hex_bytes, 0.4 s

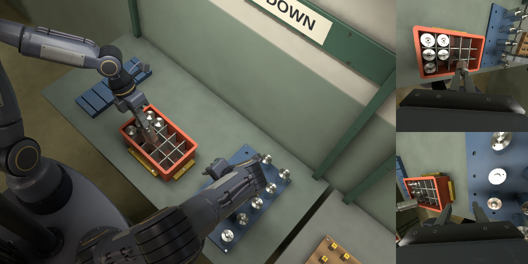R 69 1003 403, -34 88 33, 64 47 -61, 50. L -140 957 567, 33 89 -32, 64 -46 -61, 8. Base. Camera 1138, 2 87 49, 100 -3 0

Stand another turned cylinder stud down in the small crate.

7C29FE7D44578018068BE7707757DDB937F87FBFFF800800800
